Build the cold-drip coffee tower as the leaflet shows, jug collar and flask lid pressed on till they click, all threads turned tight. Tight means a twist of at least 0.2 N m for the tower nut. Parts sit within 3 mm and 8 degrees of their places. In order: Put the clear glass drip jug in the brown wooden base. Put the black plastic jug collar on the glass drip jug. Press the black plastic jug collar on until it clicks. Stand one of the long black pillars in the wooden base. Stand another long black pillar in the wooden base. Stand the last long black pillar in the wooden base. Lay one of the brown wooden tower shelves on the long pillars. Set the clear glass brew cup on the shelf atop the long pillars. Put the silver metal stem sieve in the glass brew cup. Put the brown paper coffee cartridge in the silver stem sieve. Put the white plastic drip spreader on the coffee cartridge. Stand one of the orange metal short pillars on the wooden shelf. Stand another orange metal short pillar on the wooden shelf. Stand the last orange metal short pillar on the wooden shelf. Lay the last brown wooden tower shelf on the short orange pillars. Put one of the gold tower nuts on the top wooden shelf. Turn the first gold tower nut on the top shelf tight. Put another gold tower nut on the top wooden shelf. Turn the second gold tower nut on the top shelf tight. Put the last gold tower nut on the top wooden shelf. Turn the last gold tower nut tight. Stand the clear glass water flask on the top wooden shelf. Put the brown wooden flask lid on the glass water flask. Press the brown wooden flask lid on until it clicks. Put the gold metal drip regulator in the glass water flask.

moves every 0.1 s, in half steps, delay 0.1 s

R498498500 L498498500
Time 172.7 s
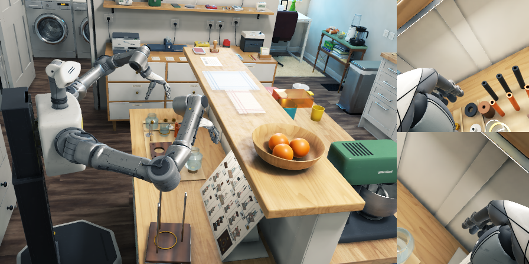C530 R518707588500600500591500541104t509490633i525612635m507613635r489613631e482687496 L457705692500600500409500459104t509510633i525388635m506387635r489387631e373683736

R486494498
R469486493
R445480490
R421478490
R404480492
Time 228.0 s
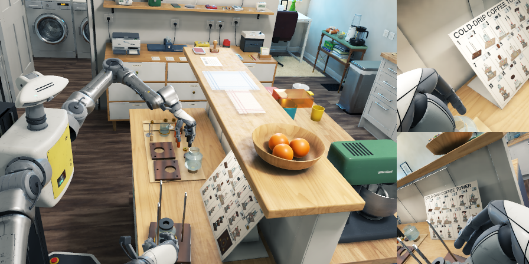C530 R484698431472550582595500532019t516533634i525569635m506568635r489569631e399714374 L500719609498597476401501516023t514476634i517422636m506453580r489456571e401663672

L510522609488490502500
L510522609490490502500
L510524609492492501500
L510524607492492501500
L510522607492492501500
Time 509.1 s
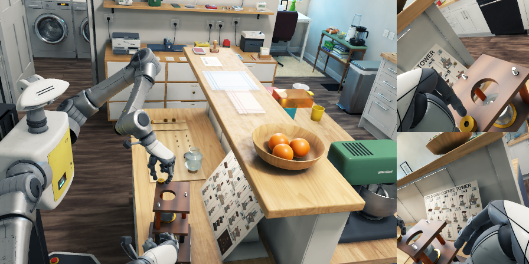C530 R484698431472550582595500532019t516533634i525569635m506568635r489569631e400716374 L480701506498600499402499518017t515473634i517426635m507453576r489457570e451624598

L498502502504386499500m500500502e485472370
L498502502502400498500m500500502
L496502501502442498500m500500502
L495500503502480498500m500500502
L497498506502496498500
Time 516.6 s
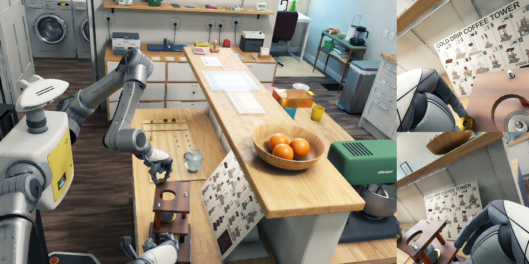C530 R484698431472549582595500532019t516533634i525569635m506568635r489569631e400716374 L480702506500600501420501440009t516467634i516431635m507453577r489456568e447616573

L497498504498610502500t501486496m500500497r500500497
L498498502498612500500t501486496m500500497r500499497
L498500502498612500500t501487496m500500497r500499497e513554615
L497500504498614502500t500487496m500500497r500499497
L495498503498614502500t500487496m500500497r500499497
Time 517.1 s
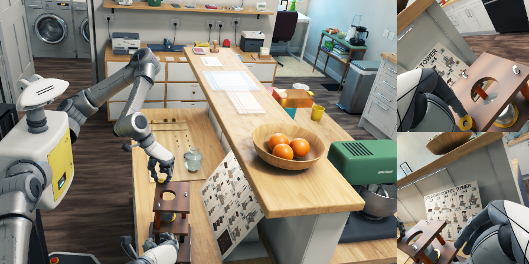C530 R484698431472550582595500532019t516533634i525569635m506568635r489569631e400716374 L480702506501600501406500535009t516467634i516431635m507453572r489456564e452625601

L498498502496606501500t500487496m500500497e499534559
L498498502496596501500t500488496m500499498r500499499
L498498502498590502500t500487496m500499498r500499499e524552518
L498498500500592502500t500488496m500499499e555608510
L498498502499598504500t500487496m500499499
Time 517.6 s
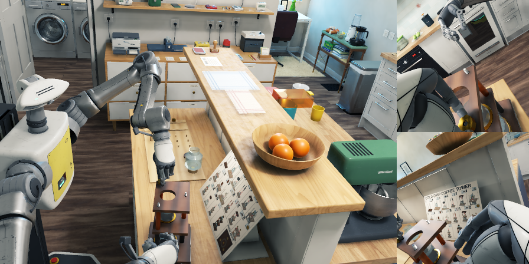C530 R484698431472550582595500532019t516533634i525569635m506568635r489569631e400716374 L480702507501600501472500596009t516467634i516431635m507452568r489454560e453635616

L497498504499606504500t500486496
L496498501500610502500t500487496
L496498501500612502500t500488497i503515495
L496498501502610502500t500487497e538548395
L496498501502578502500t500487496
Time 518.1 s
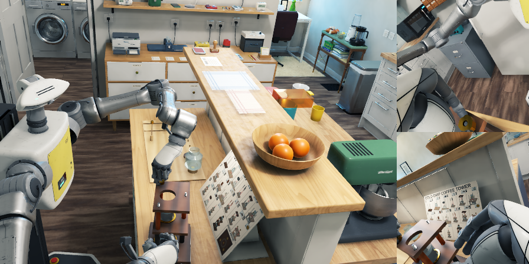C530 R484698431472550582595500532019t516533634i525569635m506568635r489569631e400716374 L481702506501600499562500579010t516467633i516431635m507451567r489454560e467661605

L496498501502534500500t500487496
L495498505t500486496
Lt500486496i501513496
Lt500488497i501511497
L495498503502498500500t500495499i501505499
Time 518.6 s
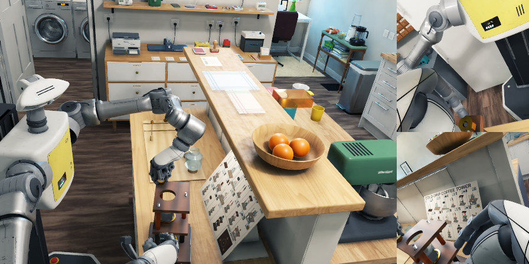C530 R484698431472550582595500532019t516533634i525569635m506568635r489569631e400716374 L480702506500600499585501553010t516468634i517432635m507451567r489454560e470664596

L495498503502492500500t500501500i501500500
L497496504502468500500i501499500
L497494504500440500500i500499500e484478552
L497494504500414498500t500500499i500499500
L497494504500396498500t500502500i500498500
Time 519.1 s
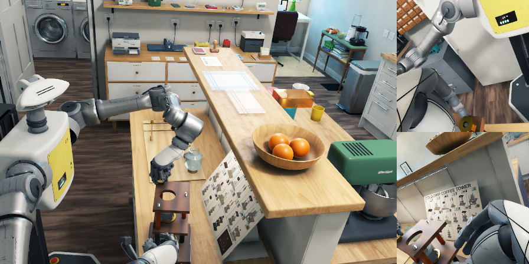C530 R484698431472549582595500532019t516533634i525569635m506568635r489569631e400716374 L480702506500600500571500570013t515470634i517430635m507451567r489454560e468661601

L497494504498390500500i500498500e453428572
L497496504498392500500
L498496502498396498500e444398524
L496498501496404497500
L494498501496408497500m500501503r500501502
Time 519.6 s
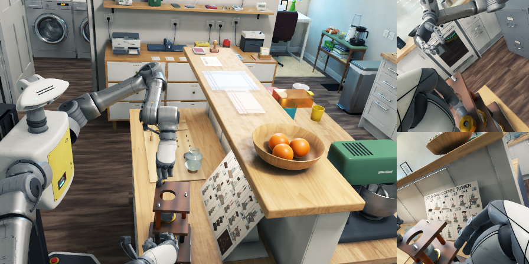C530 R484698431472550582595500532019t516533634i525569635m506568635r489569631e400716374 L481701507500600502485498599016t515471634i517427635m507451567r489454560e456641616

L495498503498404498500t500501500m500502507r500501506
L498498502498398498500i499499500m500502508r500502508
L498498500498392498500m500500506e503460428
L498498500500388498500m500500502r500501504
L498498500501388496500m500500502r500501503e493446384
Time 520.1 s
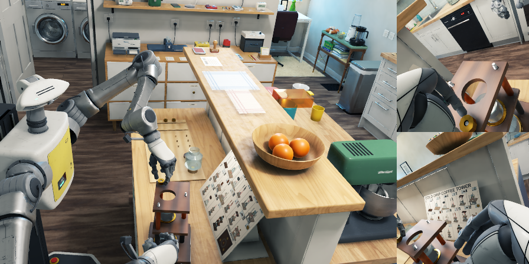C530 R484698431472550582595500532019t516533634i525569635m506568635r489569631e400716374 L480701507499600500413499550016t515472634i517426635m507453575r489456567e452629607

L498500502503388496500m500500502
L498500502503386496500r500500502
L498502502502394498500m499500502e484476378
L498500502502432498500m499500502
Lm500500502
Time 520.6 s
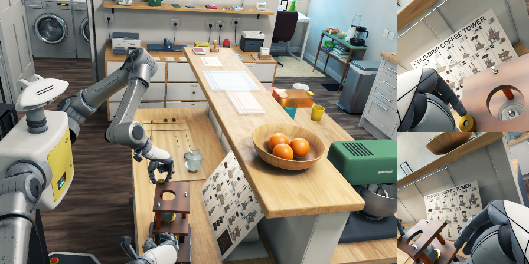C530 R484698431472550582595500532019t516533634i525569635m506568635r489569631e400716374 L480702507500600499411499454017t515472634i516426635m507453578r489456571e449618579

L497498506502494498500
hold
hold
hold
hold
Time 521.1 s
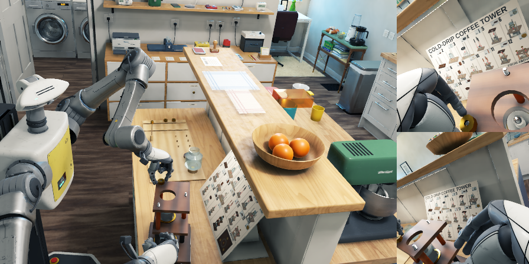C530 R484698431472550582595500532019t516533634i525569635m506568635r489569631e400716374 L480702507500600500417500443017t515472634i516426636m507453579r489456571e448617574

L500498502500502500500t501497500i500504500
L500498500500504500500t501496500i500505500
L498498500500504500500t501496500i500505500
L498498502500504500500t500496500i500506500
Li500501500
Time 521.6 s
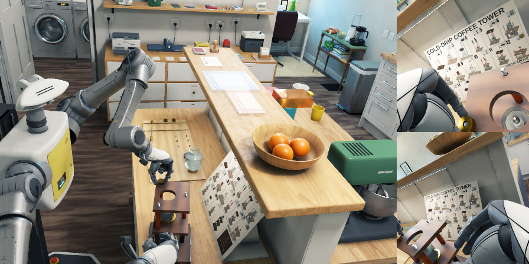C530 R484698431472550582595500532019t516533634i525569635m506568635r489569631e400716374 L480702506500600501416500445012t515469634i516430636m507453580r489456571e449617574

L498500502500506500500t500498500i501504499
L498500502500530500500t500492498i501509497m500500498r500500498
L497500504498556500500t501487496i502515495m500500496r500500497
L497498504498584500500t501486496i502516495r500500497
L497498504498602500500t501485496m500500497r500500497e518536608
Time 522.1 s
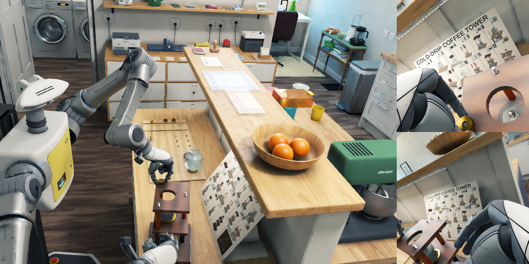C530 R484698431472549582595500532019t516533634i525569635m506568635r489569631e400716374 L480702506500600501406500465009t516468634i516431635m507453578r489456569e450619581

L497498504498610502500t501485496m500500497r500500497
L497498504498612502500t501485496m500500497r500500497e509554613
L497498504498614502500t501486496m500500497r500500497
L497498504498612500500t501486496m500500497r500499497
L497498504496604501500t501486496i503516495m500500497r500499497e500532553
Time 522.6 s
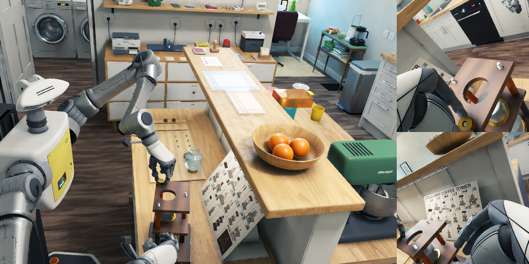C530 R484698431472550582595500532019t516533634i525569635m506568635r489569631e400716374 L480702506500600502419499558009t516467634i516432635m507453573r489456565e452630608

L497498504496594501500t501486496m500500497r500499497
L500498502496570501500t501486496m500499497r500499498e516538515
L498498502498536502500t501486496
L498498502t501486496r500498499
Lt501486496
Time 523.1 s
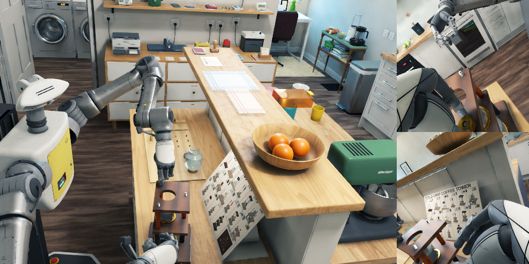C530 R484698431472550582595500532019t516533634i525569635m506568635r489569631e400716374 L480702506500600500476500597009t516467634i517432635m507452568r489455561e454637616

Lt501486496
L498498502500520500500t502475491i504526490m500500501r500501501e520540501
L498498502500558500500t504461482i507539480e547598499
L500498502500590500500t505457478i508542477
L500498502500606502500t506457478m499499499r500499500
